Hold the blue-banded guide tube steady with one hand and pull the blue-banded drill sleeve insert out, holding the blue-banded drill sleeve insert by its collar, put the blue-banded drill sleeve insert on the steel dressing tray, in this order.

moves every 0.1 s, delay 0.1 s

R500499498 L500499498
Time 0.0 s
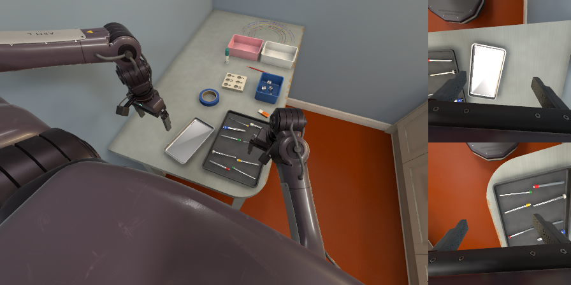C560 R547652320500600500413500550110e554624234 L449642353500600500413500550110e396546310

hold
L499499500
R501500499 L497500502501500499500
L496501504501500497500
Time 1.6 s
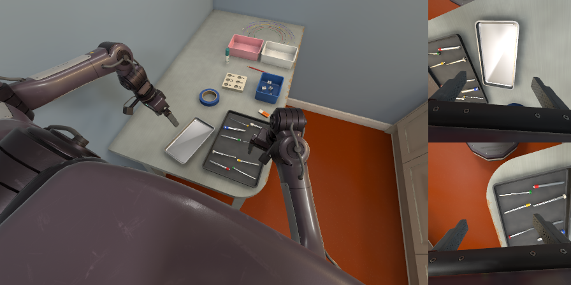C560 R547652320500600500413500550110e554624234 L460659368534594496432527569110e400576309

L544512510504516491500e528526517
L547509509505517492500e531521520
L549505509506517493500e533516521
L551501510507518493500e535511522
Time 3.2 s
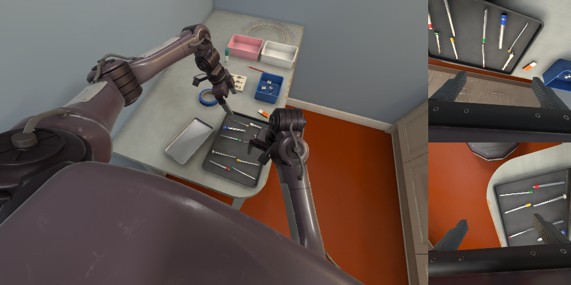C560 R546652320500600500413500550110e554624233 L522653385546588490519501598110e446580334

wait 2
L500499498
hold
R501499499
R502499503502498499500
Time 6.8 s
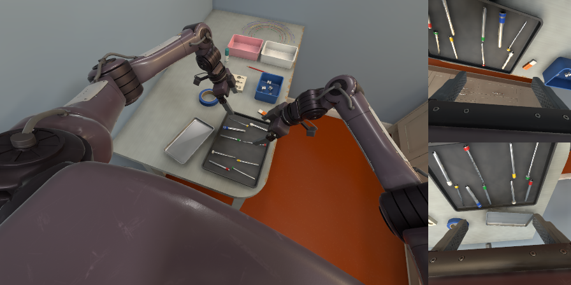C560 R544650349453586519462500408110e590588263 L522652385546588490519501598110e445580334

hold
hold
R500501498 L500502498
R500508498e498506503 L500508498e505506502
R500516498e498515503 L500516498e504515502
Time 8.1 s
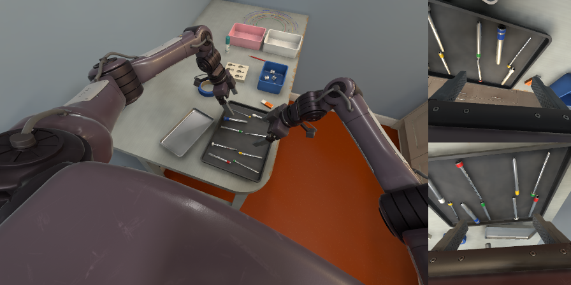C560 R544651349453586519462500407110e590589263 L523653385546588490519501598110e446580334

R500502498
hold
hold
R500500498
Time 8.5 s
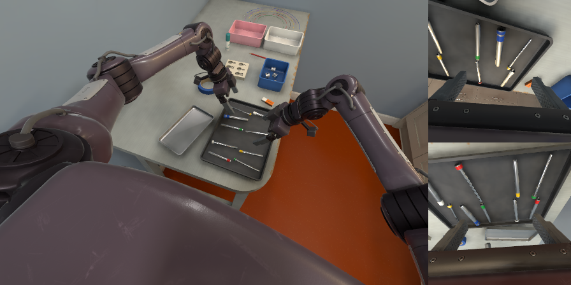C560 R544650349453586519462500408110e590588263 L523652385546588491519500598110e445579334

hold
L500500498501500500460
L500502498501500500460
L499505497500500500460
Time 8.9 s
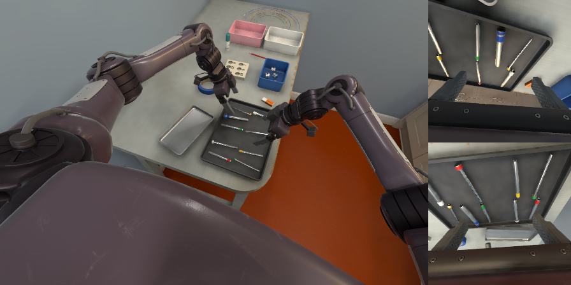C560 R544650349453586519462500407110e590588263 L523653385546588491519500598108e445580334

L500510497500500500460
L501515497500500500460
L501519497500500500460
L500522497501500500465
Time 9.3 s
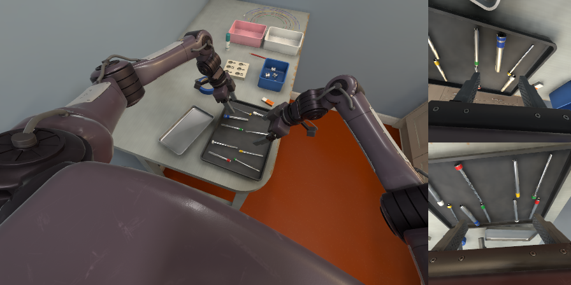C560 R544650349453586519462500408110e590588263 L523659385546588491519500598050e447582333

L500523497
L500523496
L500522497
L500520498
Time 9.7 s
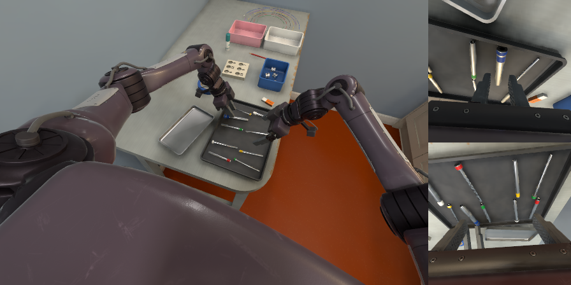C560 R544650349453586519462500408110e590588263 L523670385546588491519500598029e450585332

L500514498
L500509498
L500506497
L499504497
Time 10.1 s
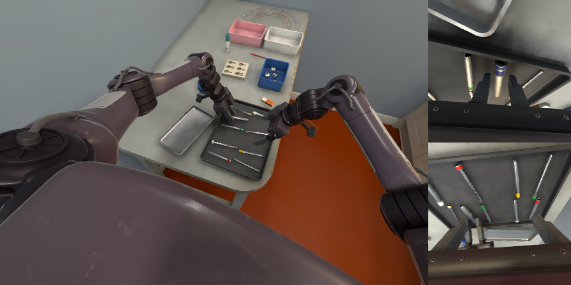C560 R544650349453586519462500408110e590588263 L523676385546588491519500598029e453587331

L500501498
hold
hold
L500499497500500500471
hold
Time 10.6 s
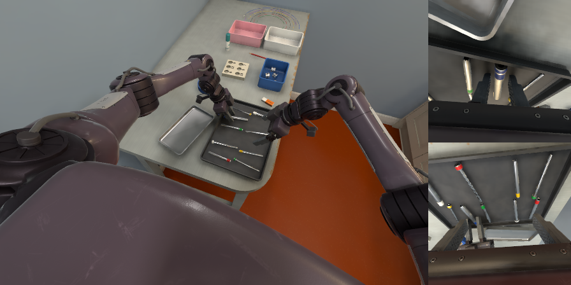C560 R544650349453586519462500408110e590588263 L523677385546588491519499598029e454587331

hold
hold
hold
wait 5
L500497496
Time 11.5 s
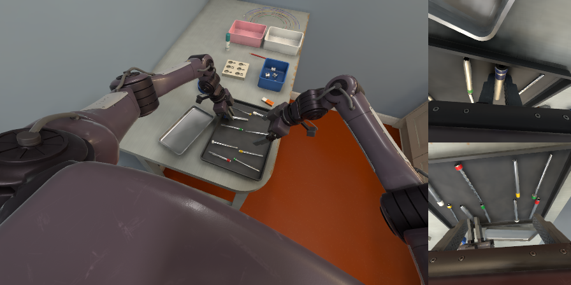C560 R544650349453586519462500407110e590588263 L523677385546588491519500598015e454587331

L500497495
hold
hold
hold
R497502499500500500460 L500489498
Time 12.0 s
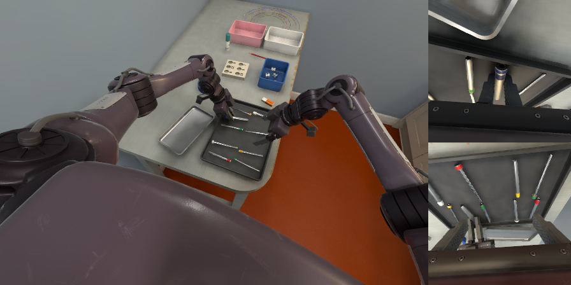C560 R544650349453586519462500407110e590588263 L523676384546588491519500598015e453587331

R492505502500500500460 L499480495
R485509505500500500460 L493473483500504500500
R480512506500500500460 L486472470500508500500
R478512506500500500460 L481481459500510500500
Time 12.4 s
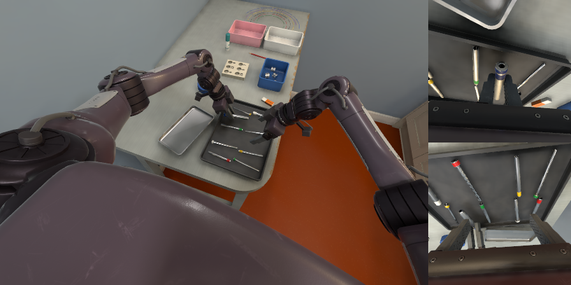C560 R540653351453586519462500407093e586588265 L521669381546589490522499598015e445586331

R481511506501501500460 L479493452499511500500
R488508504501501500461 L484498461499510499500
R494505501 L491498476500507499500
R498501500 L497499488
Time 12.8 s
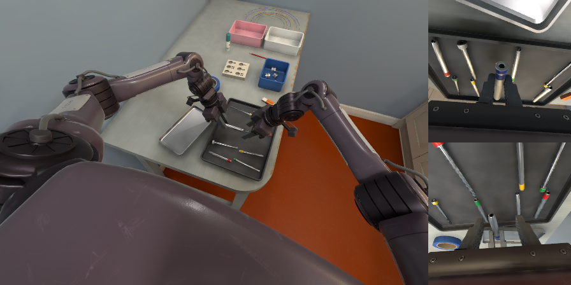C560 R532658354453586519461500408039e580589269 L513665363544588483537499593015e429586326

hold
hold
hold
L500498498500500500500
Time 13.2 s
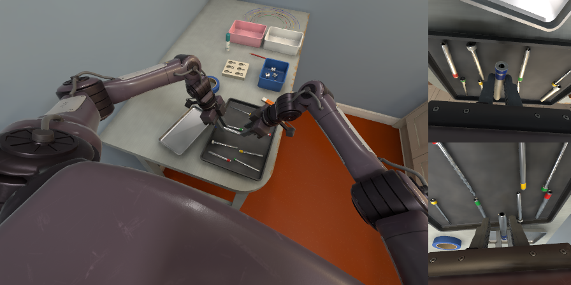C560 R531659354453586520461500408031e579589269 L513665361544588482539499592015e428586326

hold
R495503500
R486509502
R481512503500499500500
R483510503
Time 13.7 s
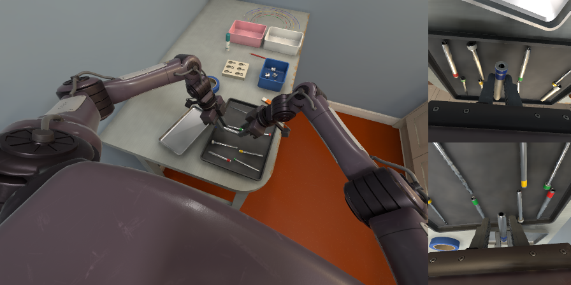C560 R526663356453586519462500407031e573588271 L513665361543588482539499592015e428586326

R490506502
R497502499
R500499497
hold
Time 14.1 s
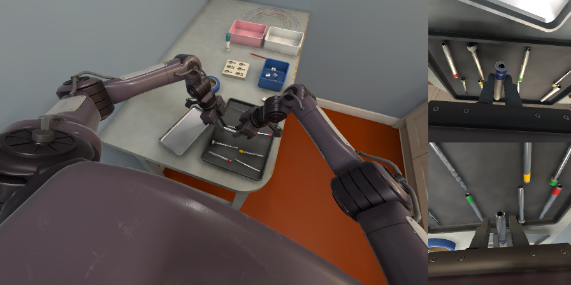C560 R523664357453586519462500407031e570587272 L513665361544588482539499592015e428586326

R500499497500500500469
hold
hold
hold
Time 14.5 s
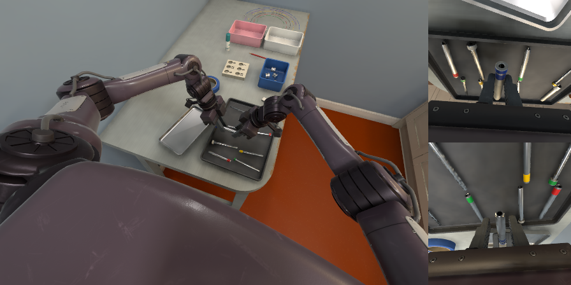C560 R523664357453586519462500407031e570587273 L513665361544588482539499592015e428586326

hold
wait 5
R501498498 L500499498500500500513
hold
hold
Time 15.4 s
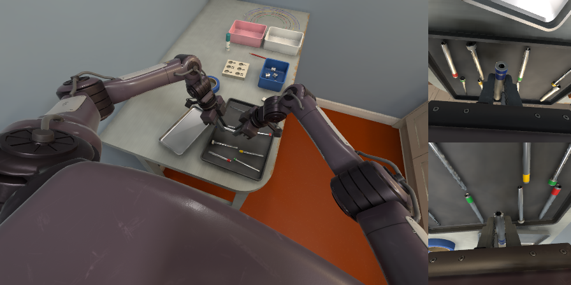C560 R523664357453586518463500407015e570587273 L513665361544588483538499593015e428586326

hold
hold
hold
L496498501
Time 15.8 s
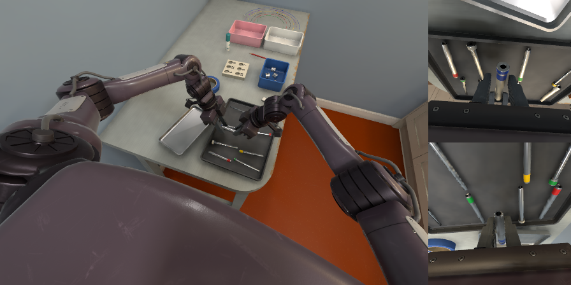C560 R523664357453586519462500407015e570587273 L513665361544588483538499592028e428586326

L488498504
L484498505499500500500
L485498504
L489498503
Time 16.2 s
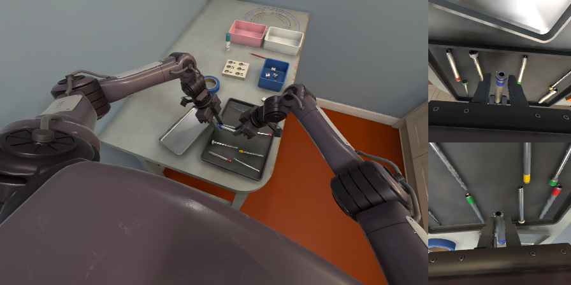C560 R523664357453586519462500407015e570587273 L507664364544588482538500592028e425584326

hold
L500499499
hold
hold
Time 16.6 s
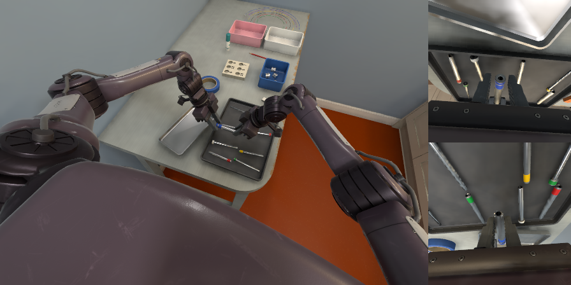C560 R523664357453586519462500407015e570587273 L506664364544588482538500592028e425584325

hold
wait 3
L500499499500500501472
hold
hold
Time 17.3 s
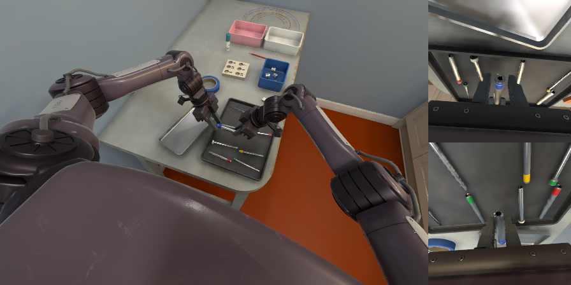C560 R523664357453586519462500407015e570587273 L506664364543588481538501592028e426584326

hold
hold
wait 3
L497499500
L492499502
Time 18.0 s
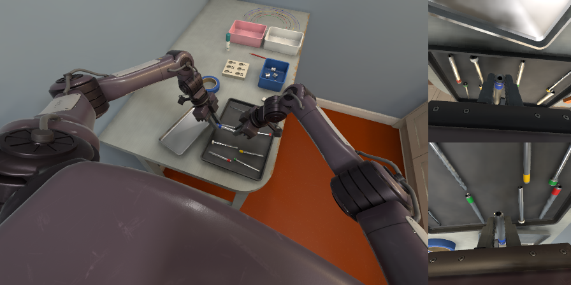C560 R523664357453586519462500407015e570587273 L505664364543588481538501592017e425584326

L482499506
L473500509
L463500514
L456499517
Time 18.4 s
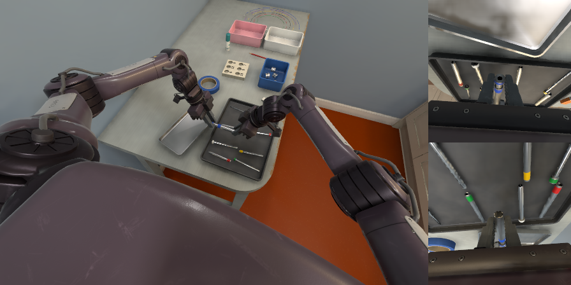C560 R522664357453586519462500407015e570587273 L498664368544588481539501592017e422582325

R505499496500500500500 L452499518
L456499517
L469498511
L481498506
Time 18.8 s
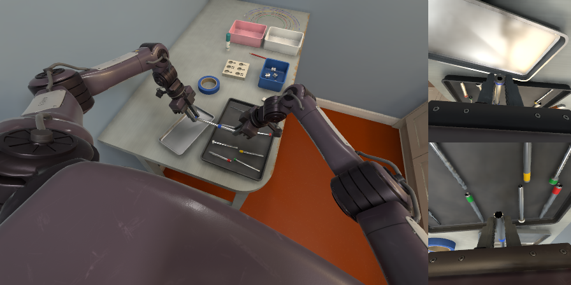C560 R524664357453586519462500407015e571588272 L479664375543588481538501592017e419579324

L492498502
hold
hold
L499499496500496500500
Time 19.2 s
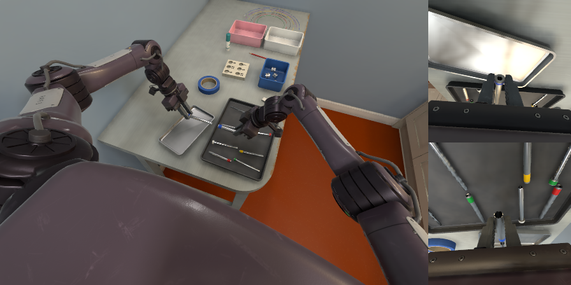C560 R524664357453586519462500407015e571588272 L476664377543589482538501592017e419578325

L497499494501492500500
L495499490501486499500
L494499487500480499500
L493500486500477500500
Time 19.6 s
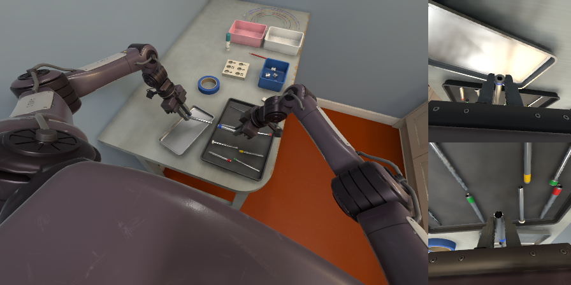C560 R523664357453586519462500407015e571588272 L474664374545589489522500598017e408576317

L492500486500476500500
L492499485501476500500
L492499485501476500500
L492499485500476499500
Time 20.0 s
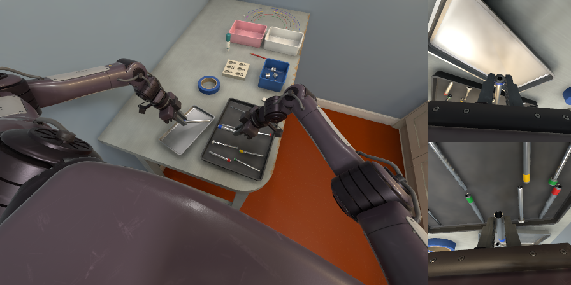C560 R524664357453586519462500407015e571588273 L471665369545589507485500599017e397567309

L492501486500477499500
L492511487500479500500
L493521489500483500500
L496522494500491500500
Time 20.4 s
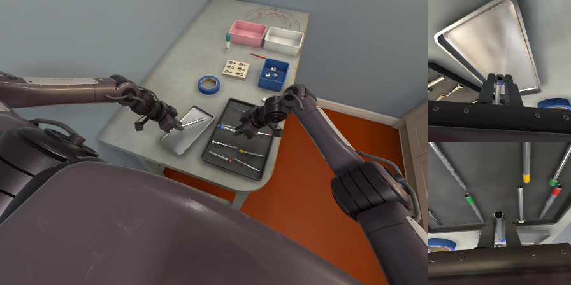C560 R524664357453586519462500407015e571588273 L467669363541589522453500588017e394562307

L499518497
L500512498
L500506498501500500500
hold
